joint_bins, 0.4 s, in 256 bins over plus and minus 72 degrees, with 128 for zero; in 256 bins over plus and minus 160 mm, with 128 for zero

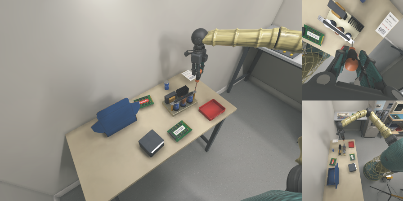R joints 130 60 46 93 108 87 14, 731 -502 299, -8 -5 -100, 19 -98 3, 31. Torso joints 722. Base. Camera 290 169 970, 53 -35 -77, -63 -77 -9

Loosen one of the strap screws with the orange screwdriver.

128 131 132 135 119 127 49 52 128 128 128 128
